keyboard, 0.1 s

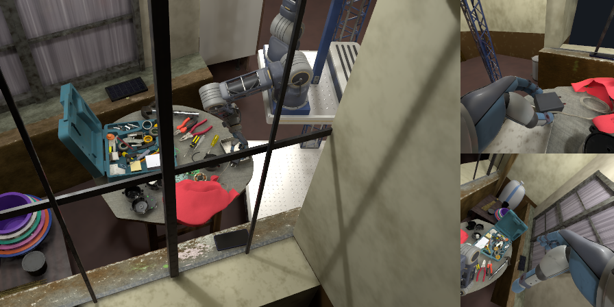R 55 875 1503, 0 100 0, -100 0 -6, 81, tips 13 -10 103, 18 89 104, 3 90 105, -11 90 102. L 158 1734 1371, -28 66 -70, -93 0 37, 39, tips 12 -14 104, 20 -65 105, 6 -66 105, -9 -36 47. Camera 1801, 6 78 62, 100 -7 0

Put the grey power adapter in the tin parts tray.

L> r1 w8 q4 x15
